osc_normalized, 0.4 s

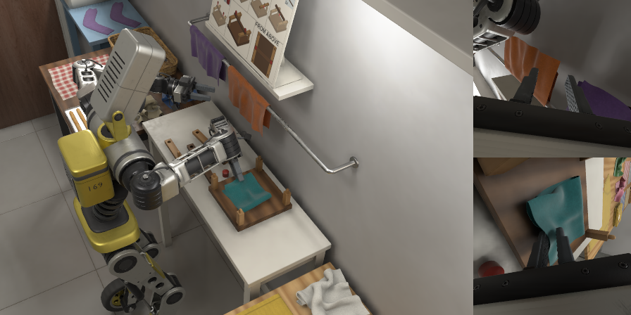R 442 -78 53, -1 -75 -66, 0 -66 75, 14. L 454 176 267, 70 -71 0, 71 70 0, 44. Base. Camera -246 -1232 1485, 36 61 -70, 87 -49 1

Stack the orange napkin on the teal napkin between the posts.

[0.000, 0.105, 0.069, 0.000, 0.000, 0.000, 0.74, 0.000, 0.000, 0.000, 0.000, 0.000, 0.000, 0.20, 0.000, 0.000, 0.000]
